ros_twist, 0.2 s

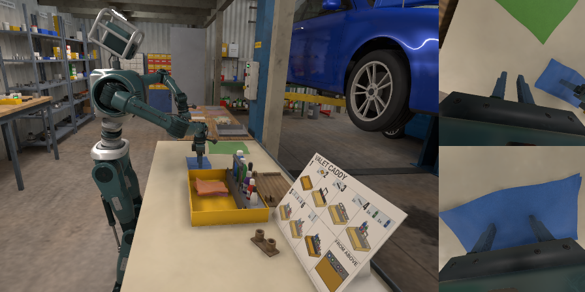R 448 -46 17, 0 -1 -100, 1 -100 1, 70. L 395 223 140, 19 0 -98, 29 -95 6, 22. Base. Camera 306 -1448 588, 17 93 -31, 99 -16 4

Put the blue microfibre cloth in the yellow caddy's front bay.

right_twist: {linear: {x: 0.000, y: -0.001, z: -0.013}, angular: {x: 0.00, y: 0.00, z: 0.00}}
right_gripper: {position: 0.070}
left_twist: {linear: {x: 0.000, y: 0.000, z: 0.000}, angular: {x: 0.00, y: 0.00, z: 0.00}}
left_gripper: {position: 0.022}
cmd_vel: {linear: {x: 0.000, y: 0.000}, angular: {z: 0.00}}
